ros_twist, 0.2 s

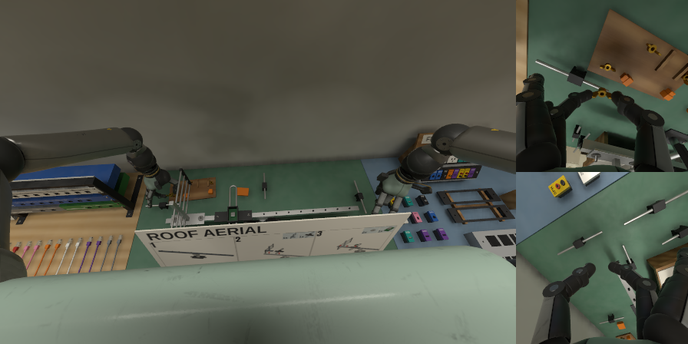R 389 -475 184, 0 0 -100, -92 39 0, 18, tips 0 -19 145, 23 102 129, 0 17 147, -23 101 131. L 501 353 89, -13 -5 -99, 39 -92 -1, 27, tips 0 23 145, 23 -88 141, 0 -21 146, -23 -84 142. Base. Camera 124 -5 844, 52 -3 -85, -7 -100 0

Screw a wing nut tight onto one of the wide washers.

right_twist: {linear: {x: 0.000, y: 0.002, z: 0.001}, angular: {x: 0.00, y: 0.00, z: 0.00}}
right_gripper: {position: 0.019}
right_thumb: {thumb_x: 0.000, thumb_y: 0.000, thumb_z: 0.000}
right_index: {index_x: 0.000, index_y: 0.000, index_z: 0.000}
right_middle: {middle_x: 0.000, middle_y: 0.000, middle_z: 0.000}
right_ring: {ring_x: 0.000, ring_y: 0.000, ring_z: 0.000}
left_twist: {linear: {x: -0.190, y: 0.034, z: 0.120}, angular: {x: -0.03, y: -0.01, z: 1.41}}
left_gripper: {position: 0.012}
left_thumb: {thumb_x: 0.000, thumb_y: 0.000, thumb_z: 0.000}
left_index: {index_x: 0.000, index_y: 0.005, index_z: 0.005}
left_middle: {middle_x: 0.000, middle_y: 0.000, middle_z: 0.000}
left_ring: {ring_x: 0.000, ring_y: 0.012, ring_z: 0.004}
cmd_vel: {linear: {x: 0.000, y: 0.000}, angular: {z: 0.00}}
